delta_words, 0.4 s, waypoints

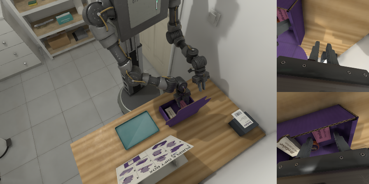R 264 1063 529, 25 95 -22, 88 -13 45, 60. L 393 992 604, 24 86 -44, 88 0 47, 20. Base. Camera 1851, -5 86 51, 100 6 0

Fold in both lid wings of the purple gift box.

R left 35 up 90 near 18 tipnear 1 ccw 9 tipright 2 open 3 L up 24 near 16 tipnear 10 cw 14 tipright 5 open 25 B500500500
